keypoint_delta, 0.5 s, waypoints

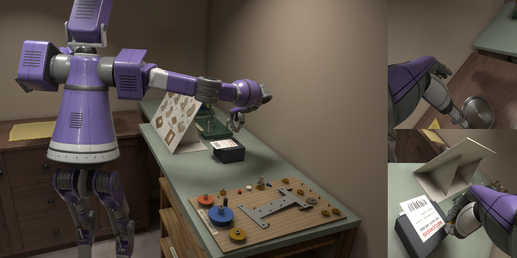R 219 581 1379, -2 100 2, -73 -3 68, 5, tips 15 32 124, 23 49 124, 6 55 126, -10 43 55. L -559 482 1766, 0 100 0, -7 0 -100, 96, tips 15 12 123, 21 -106 124, 4 -106 125, -13 -107 122. Base. Camera 725, 2 39 92, 100 -4 0

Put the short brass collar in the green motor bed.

R501500497496500504504500497t497509498i500499500m500490495r500499500 L501499497500499500500499500 B544519515
